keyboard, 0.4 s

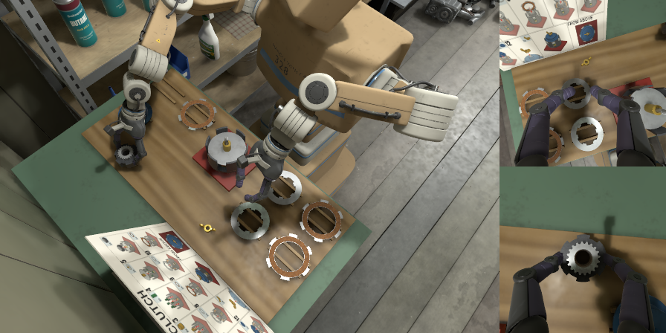R -343 919 487, -30 89 -35, -75 0 66, 55, tips 0 -36 146, 0 36 146. L 3 780 319, -42 87 -27, -53 1 85, 22, tips 0 20 146, 0 -19 147. Base. Camera 970, 2 90 44, 100 -2 0

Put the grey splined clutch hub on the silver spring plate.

R> d70 r57 w2 k1 q13 x15 L> d1 w1
